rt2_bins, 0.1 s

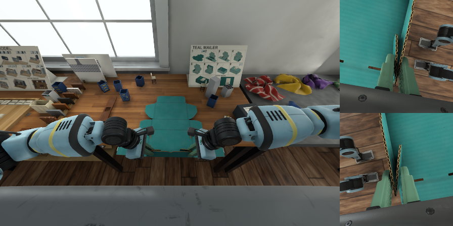R 358 -93 855, 3 43 -90, 100 -1 3, 15. L 360 86 857, 3 -43 -90, -100 -1 -2, 9. Base. Head 0 50. Camera 165 0 1360, 64 0 -77, 0 -100 0

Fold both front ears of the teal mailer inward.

0 130 123 128 128 128 128 168 131 133 129 128 128 128 167 128 128 128 128 128
